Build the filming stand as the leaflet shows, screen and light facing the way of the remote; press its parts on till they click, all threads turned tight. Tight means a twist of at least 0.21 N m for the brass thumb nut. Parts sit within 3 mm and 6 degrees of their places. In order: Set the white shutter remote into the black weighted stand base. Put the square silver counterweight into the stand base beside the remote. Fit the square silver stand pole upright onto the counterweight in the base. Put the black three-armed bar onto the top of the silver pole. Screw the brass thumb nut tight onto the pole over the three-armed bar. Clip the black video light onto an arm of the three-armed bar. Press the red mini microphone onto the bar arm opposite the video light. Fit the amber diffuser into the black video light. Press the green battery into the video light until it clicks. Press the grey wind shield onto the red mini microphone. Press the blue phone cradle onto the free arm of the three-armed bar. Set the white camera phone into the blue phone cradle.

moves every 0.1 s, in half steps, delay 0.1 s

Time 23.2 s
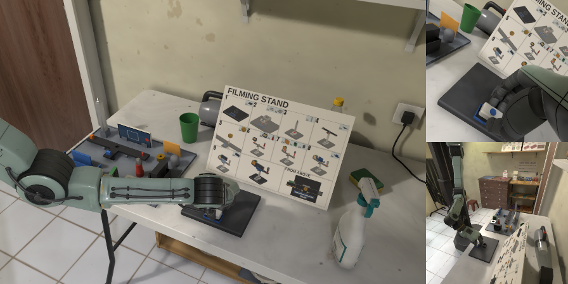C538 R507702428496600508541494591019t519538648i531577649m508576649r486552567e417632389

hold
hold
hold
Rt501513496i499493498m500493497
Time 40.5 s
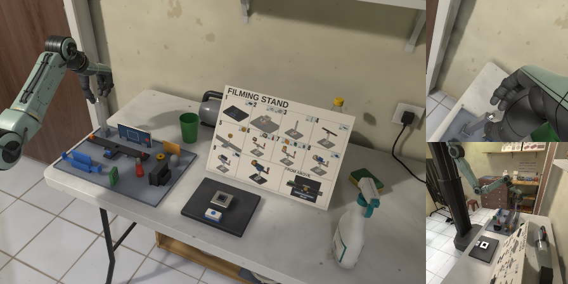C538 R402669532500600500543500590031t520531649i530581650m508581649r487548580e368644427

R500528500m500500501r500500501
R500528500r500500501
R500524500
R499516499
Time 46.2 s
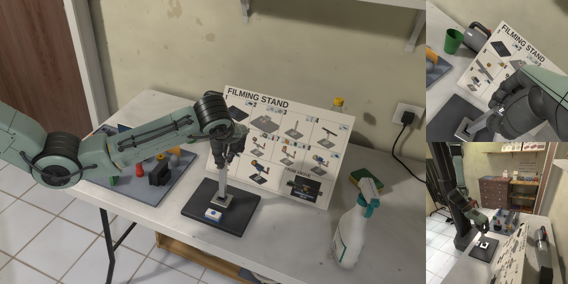C538 R512664442500600501543499590013t520540649i531572650m509572650r487551567e421627398

R500520500
R500522500
R500522500
R500520500
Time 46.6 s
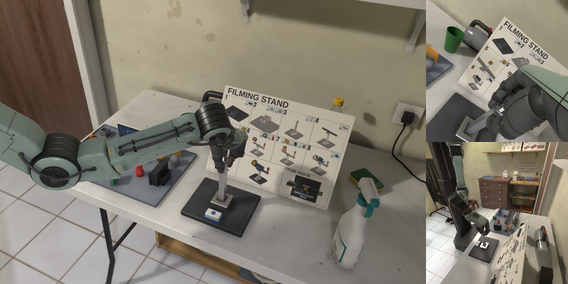C538 R512669442499600501543499590013t520540649i531572650m509572650r487551567e421628397

R500520500
R500514500
hold
hold
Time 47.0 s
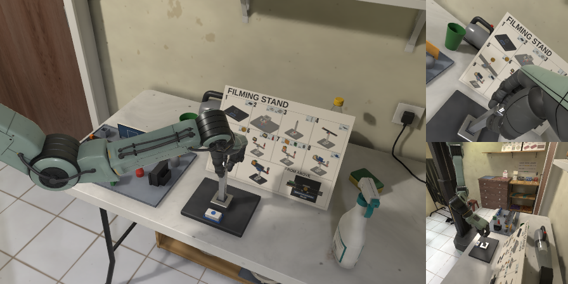C538 R512672442500600501543499590013t520540649i531572650m509572650r487551567e420628397

hold
R500504500t503520493i498489496m499490496r500500501
R500508500t504529489i498485495m499486494
R497512500i497485494
R497518500m499486494
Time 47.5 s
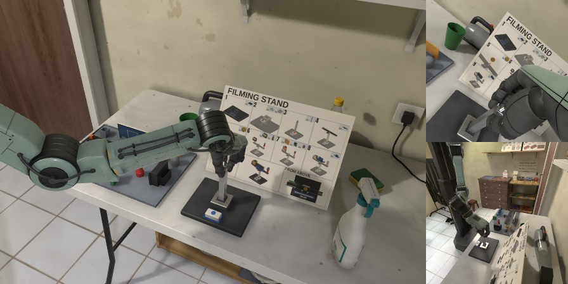C538 R512673442500600501543499590011t520541648i531571650m509571649r487551568e420628397

R499524499
R499530499t504529489i498485495r500500499
R500530500t502529489
R500530500500500503500
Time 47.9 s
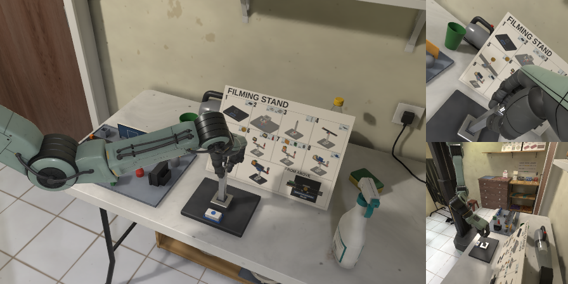C538 R512673442501600502543498590011t520541648i531571650m509571649r487551567e420628397

hold
hold
R500510500
R500492500
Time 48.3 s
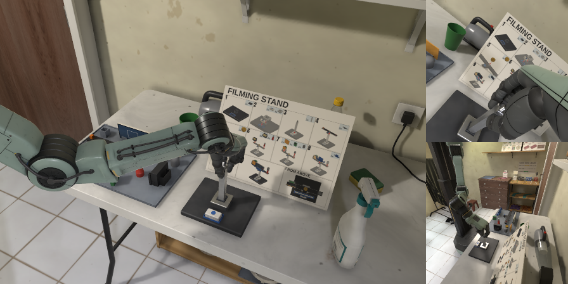C538 R512673442500600502543498590011t520540648i531571650m509571649r487551567e420628397

R501490501
hold
hold
R500496500t501516495i498493497m499493497
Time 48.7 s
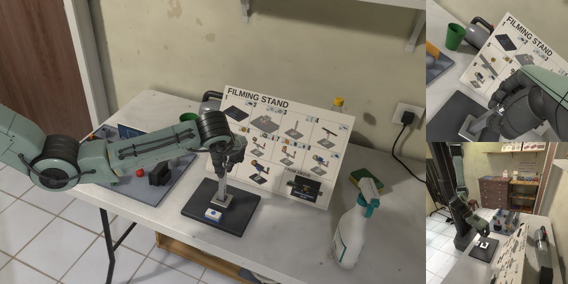C538 R512673442499600502543499590011t520540649i531571650m509571650r487551567e420628397

R500500500t500499500i500499500m500499500
Ri500501500m500501500
R500498500t500499500
R500498500i500501500
R500496500t500500499i500501500m500501500
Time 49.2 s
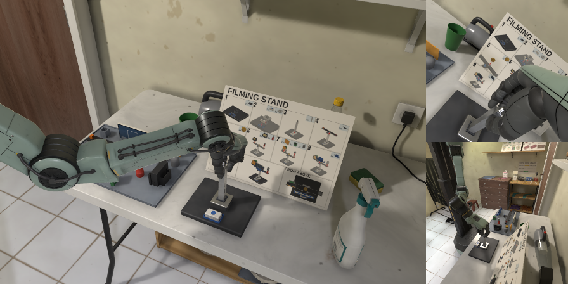C538 R512672442499600502543499590016t520537649i531572650m508572650r487551567e420628397

R500492500t500496499i500505499m500505499r500500501
R499482499t500492500i500508500m500509500r500498506
R499458499t499489500i500511500m500511500r500497508
R496436501t499490500i500511500m500511500r500497508
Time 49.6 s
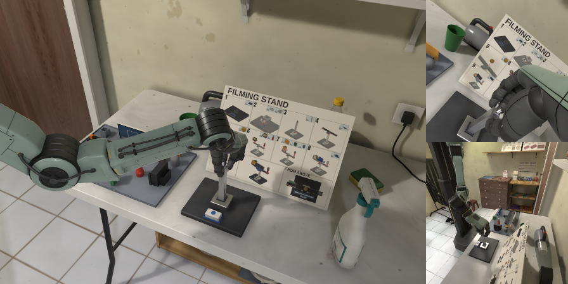C538 R512669442499600502543499590027t520532649i531578650m509579650r487550570e421628397

R479430513t499490500i499511500m500511500r500499507
R459440524t500490500i499511500m500511500
R435478537t500489500i500511500m500511500
R415516546t500489500i500511500m500511500r500500501
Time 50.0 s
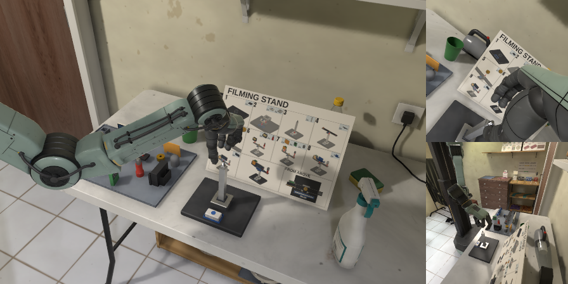C538 R506655446500600502543498590054t519520649i530592650m509593650r487548579e417630399

R408532550t500489500i500511500m500511500r500500501
R410534551t500489500i500511500m500511500
R411534550t500490500i500510500m500510500
R410532548499498501500i500506500
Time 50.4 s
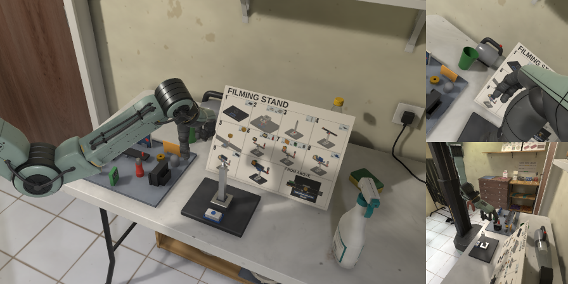C538 R486662457500600502543499590081t519506649i531606650m509606650r487548580e401641402

R410532548
R410532548
R410532548
R412532548500500500500
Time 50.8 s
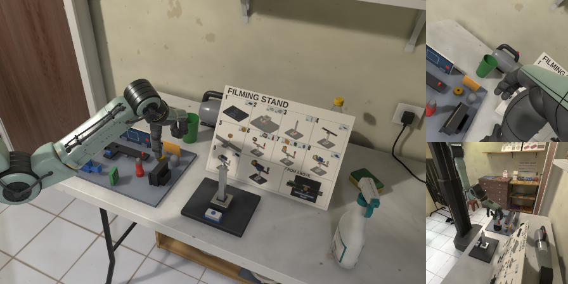C538 R466669468500600501543499590090t519501649i531610650m509611650r487548580e385647402

R411532550
R411532550
R411532547
R411532547
